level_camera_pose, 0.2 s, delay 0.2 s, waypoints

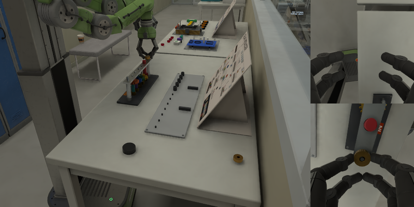R -49 423 1266, 0 100 1, -100 0 4, 22, tips 18 -19 146, 18 20 147, -18 7 143, -18 -7 143. L -67 374 1574, 0 100 0, 95 0 -30, 59, tips 18 38 138, 18 -37 138, -18 -38 138, -18 38 138. Base. Camera 544, -1 49 87, 100 3 0
R488606566500600501400500504022t500500500i500500500m500500500r500500500 L483594643500600500595500470059t500500500i500500500m500500500r500500500 B500500500

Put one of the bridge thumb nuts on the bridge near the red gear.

R490606565500600500421500561008t500508497i500486495m500498499r500502499 L483593643500600500595500470060t500501500
